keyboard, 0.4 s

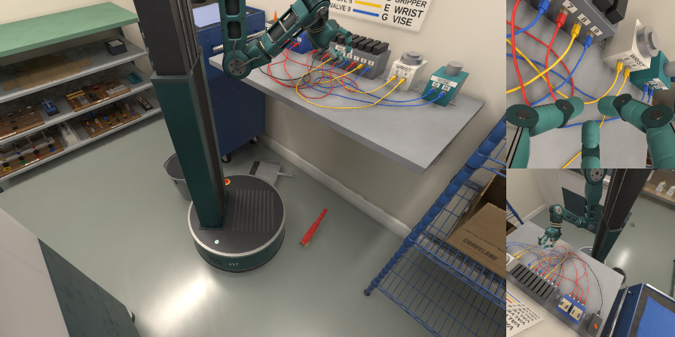R 296 370 894, 75 65 17, 50 -38 -77, 17, tips 0 -17 153, 15 9 152, -15 9 152. Base. Camera 1391, -2 72 69, 100 3 0

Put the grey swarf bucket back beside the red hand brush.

> z39 thumb 0 -21 0 index 19 11 0 middle -18 11 1
